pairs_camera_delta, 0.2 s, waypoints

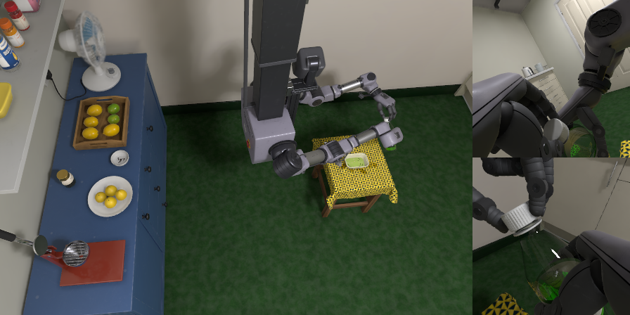R 849 -129 2015, -7 8 99, 91 -39 9, 28, tips 15 21 123, 22 64 124, 5 64 124, -13 73 121, -35 78 110. L 823 -214 1952, 28 89 37, -53 -18 83, 21, tips 12 -28 124, 22 -66 125, 5 -64 125, -12 -43 56, -28 -40 51. Base. Camera 2291, -1 -50 -87

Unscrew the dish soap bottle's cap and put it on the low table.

R: position x=+0 y=+1 z=-1 rotation rx=+0.0 ry=+0.3 rz=-0.1 grip=-15 thumb thumb_x=+2 thumb_y=+21 thumb_z=-4 index index_x=+1 index_y=-9 index_z=-2 middle middle_x=+0 middle_y=-10 middle_z=-5 ring ring_x=-2 ring_y=-4 ring_z=-1 little little_x=+0 little_y=+0 little_z=+0 | L: position x=-1 y=+0 z=+0 rotation rx=-6.1 ry=-19.2 rz=-8.1 grip=-15 thumb thumb_x=+8 thumb_y=-36 thumb_z=-16 index index_x=-2 index_y=+20 index_z=-7 middle middle_x=+0 middle_y=+20 middle_z=-9 ring ring_x=+0 ring_y=+1 ring_z=+0 little little_x=+0 little_y=+0 little_z=+0 | base forward=+0 left=+0 turn_left=+0.0
